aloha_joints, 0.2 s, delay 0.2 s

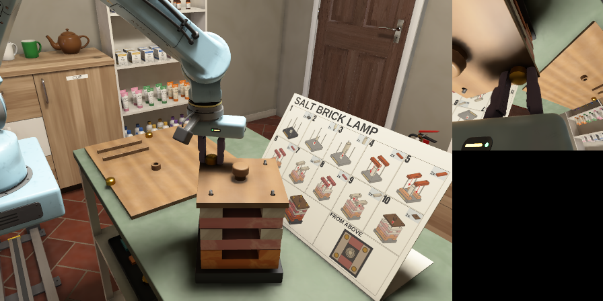R joints 68 37 42 107 -47 57 -72, 439 -306 208, 0 0 -100, -72 69 0, 25. Torso joints 574. Base. Camera 118 -842 544, 51 73 -46, 83 -56 2
[1.191, 0.652, 0.725, 1.861, -0.826, 0.990, -1.253, 0.34, 0.574, 0.000, 0.000, 0.000]

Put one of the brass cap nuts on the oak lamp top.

[1.031, 0.606, 0.515, 1.843, -0.653, 0.936, -0.473, 0.21, 0.575, 0.000, 0.000, 0.000]
